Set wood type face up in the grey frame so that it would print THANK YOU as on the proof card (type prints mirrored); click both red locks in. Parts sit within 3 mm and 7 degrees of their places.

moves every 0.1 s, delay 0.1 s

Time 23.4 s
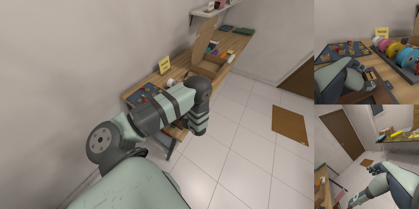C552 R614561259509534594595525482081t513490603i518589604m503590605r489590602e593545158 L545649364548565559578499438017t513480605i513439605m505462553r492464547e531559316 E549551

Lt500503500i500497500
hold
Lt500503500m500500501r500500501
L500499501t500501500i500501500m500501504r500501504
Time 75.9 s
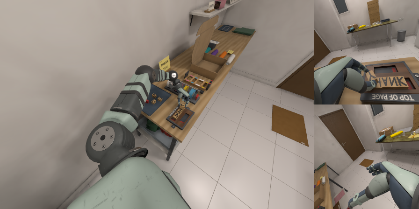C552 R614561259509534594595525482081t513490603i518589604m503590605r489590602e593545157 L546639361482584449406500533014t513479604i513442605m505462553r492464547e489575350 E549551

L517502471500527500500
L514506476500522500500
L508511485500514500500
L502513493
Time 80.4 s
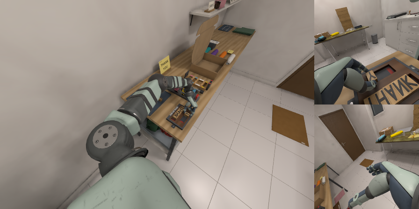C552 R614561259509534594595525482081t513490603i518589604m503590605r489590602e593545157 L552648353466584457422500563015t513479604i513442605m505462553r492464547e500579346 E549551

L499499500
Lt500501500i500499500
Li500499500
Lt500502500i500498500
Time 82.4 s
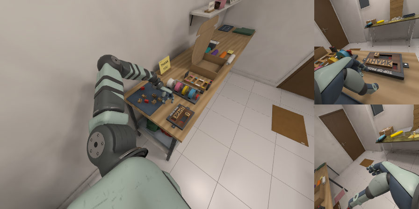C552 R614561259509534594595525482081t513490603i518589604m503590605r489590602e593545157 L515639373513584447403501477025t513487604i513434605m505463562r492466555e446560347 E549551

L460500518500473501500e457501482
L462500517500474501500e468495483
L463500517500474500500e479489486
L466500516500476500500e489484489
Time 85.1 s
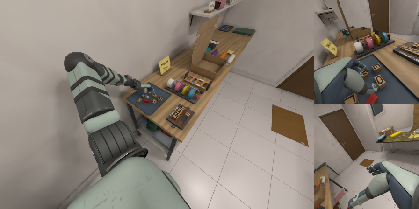C552 R614561259509534594595525482081t513490603i518589604m503590605r489590602e594545157 L489640387542584465436500423025t513487604i513434605m505463562r492466555e433553339 E549551

L508514491e510502506
L509516491t500499500i500502500e509507507
L506516493t500495500i500505500
L502513497t500492500i500508500
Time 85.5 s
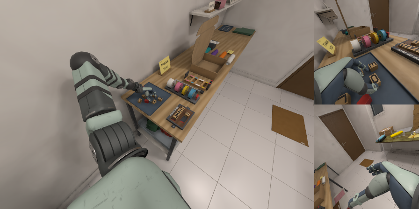C552 R614561259509534594595525482081t513490603i518589604m503590605r489590602e593545157 L492646384542584466437500423025t513486604i513435605m505463562r492466555e436555341 E549551

L499507499i500508500
Li501505499
Lt500491498i501510498m500500498r500500498
Lt501484496i502515496m500500497
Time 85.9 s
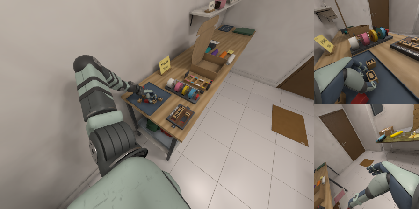C552 R614561259509534594595525482081t513490603i518589604m503590605r489590602e594545157 L493649384543584466437501423016t513481604i513441605m505463562r492466555e435557342 E549551

Lr500500497
Lt501483496i502516496m500500497
L500498499r500500498
L500491499i502516495m500500497r500500498e505491500
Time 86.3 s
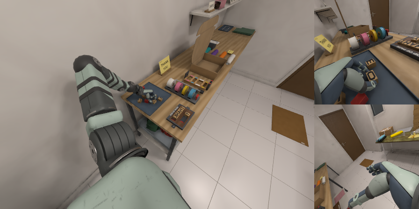C552 R614561259509534594595525482081t513490603i518589604m503590605r489590602e594545157 L493649384542584466437500423014t513479604i513442605m505463558r492466552e435557342 E549551

L501483498500499500500r500500498e512482501
L505477495500495501500e519472499
L510475490500490501500m500500498r500499498e525466497
L520482483500482500500e526468496
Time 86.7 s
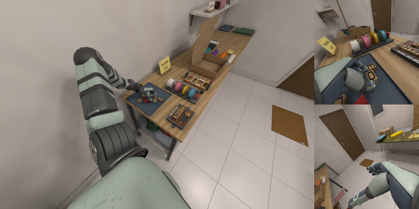C552 R614561259509534594595525482081t513490603i518589604m503590605r489590602e594545157 L495640382544584469443500418014t513479604i513442605m505463556r492466550e443546341 E549551

L529492477500475500500e522476496
L533499473500471500500t502484495m500499498r500499498
L533499472500470501500
L529499475500473501500
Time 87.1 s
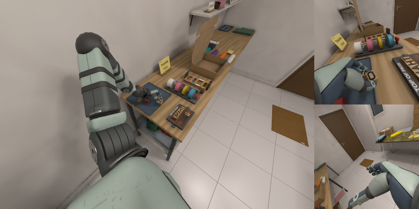C552 R614561259509534594595525482081t513490603i518589604m503590605r489590602e594545158 L509639373553584488479500402014t513479604i513442605m505462553r492465547e452538340 E549551

L525499478500476501500
L523499481500478501500e549492501
L520499484501482501500e552494499
L516498487501485500500e561495493
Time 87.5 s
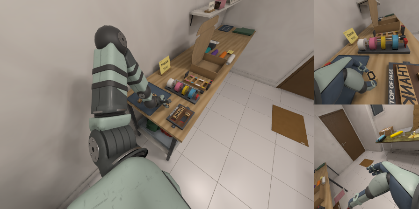C552 R614561259509534594595525482081t513490603i518589604m503590605r489590602e593545158 L519639365553584505510500401014t513479604i513442605m505462553r492464547e470534341 E549551

L514498488501485500500e573496485
L515499488500485500500e577500477
L518499487500484500500e574506471
L522499485501479500500e571511465
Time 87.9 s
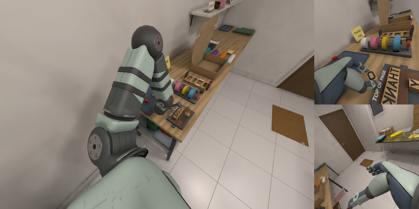C552 R614561259509534594595525482081t513490603i518589604m503590605r489590602e593545158 L526639359551584516530499405014t513479604i513442605m505462553r492464547e500534332 E549551

L526498482501476500500e561512461
L530498480501473500500e549511460
L533498477501470500500e540512462
L530502478501472500500
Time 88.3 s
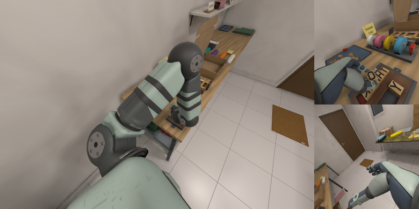C552 R614561259509534594595525482081t513490603i518589604m503590605r489590602e593545158 L539639351542584535564500423014t513479604i513442605m505462553r492464547e522539316 E549551

L525507481501477500500
L515512489500485500500
L505515495
L499511499
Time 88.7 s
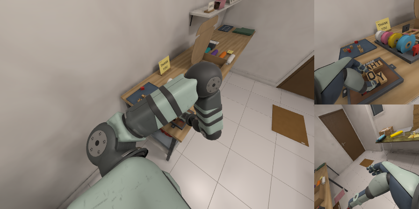C552 R614562259509534594595525482081t513490603i518589604m503590605r489590602e593545158 L546643346533584543580500440014t513479604i513442605m505462553r492464547e530547310 E549551

hold
hold
L499500500
hold
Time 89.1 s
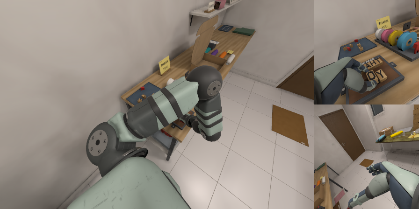C552 R614561259509534594595525482081t513490603i518589604m503590605r489590602e593545158 L547645346533584543580500439014t513479604i513442605m505462553r492464547e530548310 E549551

hold
L498499501500499500500
L498499501
hold
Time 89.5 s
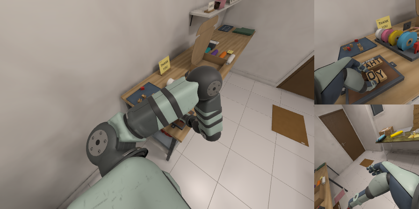C552 R614561259509534594595525482081t513490603i518589604m503590605r489590602e593545158 L546645346532584544580500440014t513479604i513442605m505462553r492464547e530548310 E549551

hold
hold
hold
L498500501
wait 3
L498499500
hold
hold
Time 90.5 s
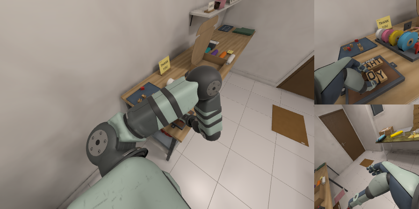C552 R614561259509534594595525482081t513490603i518589604m503590605r489590602e593545158 L546645346532584544580500440014t513479604i513442605m505462553r492464547e530548310 E549551

hold
L498501500
L498503500501501499500
L498505500501502499500
L499504501
L499503501
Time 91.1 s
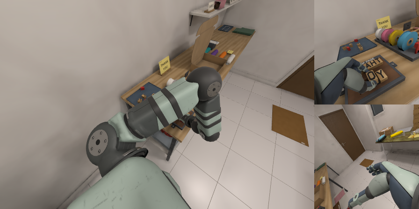C552 R614561259509534594595525482081t513490603i518589604m503590605r489590602e593545158 L546646346534583544579500439014t513479604i513442605m505462553r492464547e531549310 E549551

L499503501
L500504501
L500505502
L500504503
